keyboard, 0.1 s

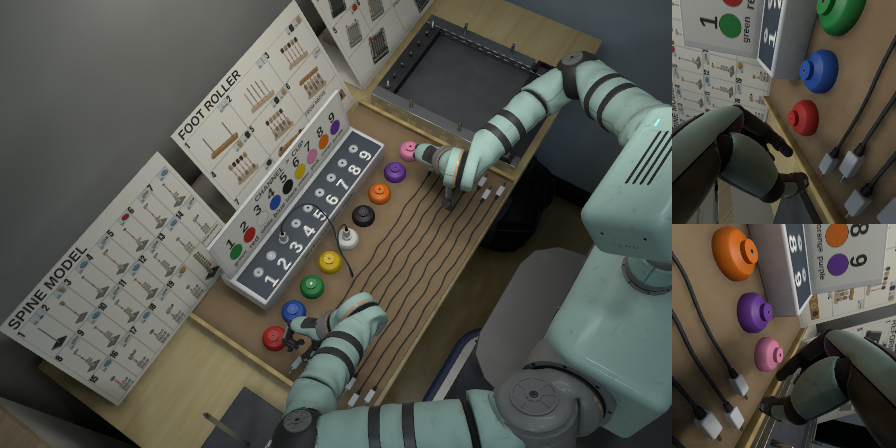R 154 1204 751, 31 84 45, -83 0 56, 12, tips 12 22 105, 13 57 105, 5 37 62. L -139 1204 317, -30 84 -45, 83 0 -56, 12, tips 13 -22 104, 13 -57 105, 6 -37 62. Base. Camera 1273, -5 90 44, 100 5 0

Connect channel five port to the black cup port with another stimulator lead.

-
